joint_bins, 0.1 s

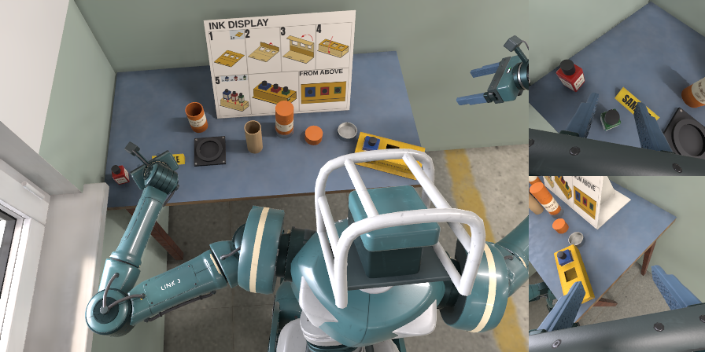R joints 77 45 -41 78 -82 94 -36, 563 -232 225, 25 62 -74, 93 -36 1, 90. L joints 86 130 -86 135 -126 63 60, 271 576 105, 49 50 -71, 71 -71 -1, 49. Torso joints 247. Base. Camera -170 132 1094, 41 11 -90, 18 -98 -4

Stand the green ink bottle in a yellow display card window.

127 128 128 128 128 128 128 210 132 129 120 129 122 127 129 88 129 128 128 128
